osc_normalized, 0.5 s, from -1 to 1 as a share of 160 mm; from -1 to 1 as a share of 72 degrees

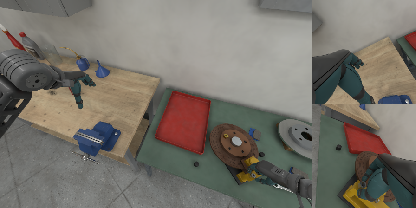R 360 -434 121, 1 1 -100, 82 57 1, 12, tips 15 27 124, 15 66 125, 6 44 74, -10 40 66. L 557 308 397, 0 0 -100, -100 0 0, 96, tips 15 12 123, 21 -106 124, 4 -106 125, -13 -107 122. Base. Camera 235 5 778, 61 4 -79, 7 -100 0

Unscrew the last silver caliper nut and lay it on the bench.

[-0.001, 0.003, 0.001, -0.001, -0.002, 0.027, 1.00, 0.003, 0.053, -0.010, 0.003, -0.048, -0.010, 0.000, 0.000, -0.006, 0.000, 0.000, 0.000, 0.000, 0.000, 0.000, 0.000, 0.000, 0.000, -1.00, 0.000, 0.000, 0.000, 0.000, 0.000, 0.000, 0.000, 0.000, 0.000, 0.000, 0.000, 0.000, 0.000, 0.000, 0.000]
